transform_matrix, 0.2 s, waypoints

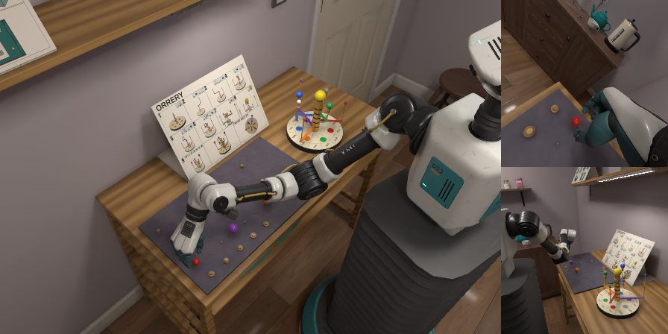R 585 -319 857, 0 0 -100, 87 50 0, 21, tips 15 21 124, 15 72 125, 6 43 74, -10 40 66, -22 39 59. Base. Camera 756 260 1902, -35 -56 -75, -85 53 0
matrix: -0.496 0.868 -0.002 0.585 0.868 0.496 -0.002 -0.319 0.000 -0.003 -1.000 0.857; gripper: 0.021; thumb: 0.015 0.021 0.124; index: 0.015 0.072 0.125; middle: 0.006 0.043 0.074; ring: -0.010 0.040 0.066; little: -0.022 0.039 0.059
base: 0.000 0.000 0.000

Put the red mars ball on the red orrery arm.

matrix: -0.505 0.863 0.002 0.582 0.863 0.505 0.002 -0.315 0.001 0.003 -1.000 0.839; ring: -0.010 0.040 0.064; little: -0.021 0.039 0.059
base: 0.001 0.000 0.001
